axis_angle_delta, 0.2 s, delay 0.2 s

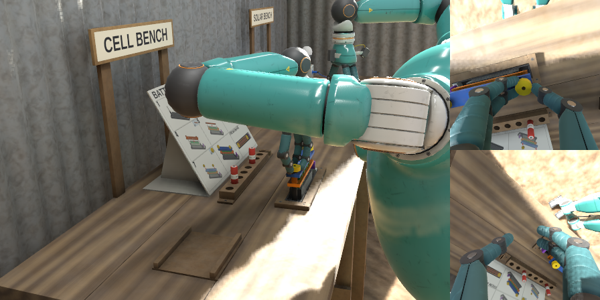R 378 -342 1043, 0 0 -100, -85 53 0, 38, tips 0 -28 145, 12 27 146, -12 27 146. L 341 11 947, 0 -1 -100, 3 100 -1, 18, tips 0 18 145, 12 -17 146, -12 -17 147. Base. Camera -141 905 1322, 58 -76 -31, -80 -59 -4

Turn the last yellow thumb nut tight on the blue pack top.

right position: 0.0 0.0 0.0; gripper: 3.7; thumb: 0.0 0.1 0.0; index: 0.0 0.0 0.0; middle: 0.0 0.0 0.0
left position: -0.1 0.0 0.2; rotation: 0.76 0.30 0.58 0.1; gripper: 2.1; thumb: 0.0 0.3 0.0; index: 0.0 -0.2 0.0; middle: 0.0 -0.2 0.0
base: 0.0 0.0 0.0
